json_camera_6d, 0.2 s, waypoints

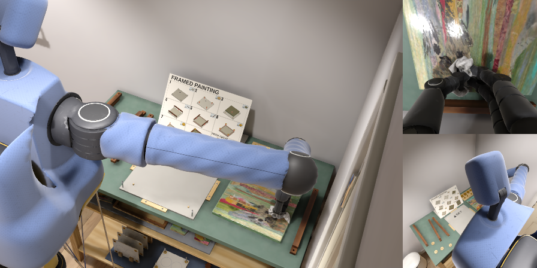R 326 313 1896, -4 72 69, 45 -61 65, 0, tips 0 -10 177, 15 3 178, -15 4 178. Base. Camera 1571, 5 -72 -70
{"arm": {"position": [0.326, 0.313, 1.896], "rotation": [-0.890, -0.343, 0.300, 0.453, -0.605, 0.654], "gripper": 0.000, "thumb": [0.000, -0.010, 0.177], "index": [0.015, 0.003, 0.178], "middle": [-0.015, 0.004, 0.178]}, "base": [0.000, 0.000, 0.000]}

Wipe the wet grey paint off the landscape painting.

{"arm": {"position": [0.300, 0.343, 1.869], "rotation": [-0.890, -0.344, 0.298, 0.453, -0.603, 0.656], "gripper": 0.000, "thumb": [0.000, 0.011, 0.167], "index": [0.015, -0.012, 0.170], "middle": [-0.015, -0.012, 0.170]}, "base": [0.000, 0.000, 0.000]}
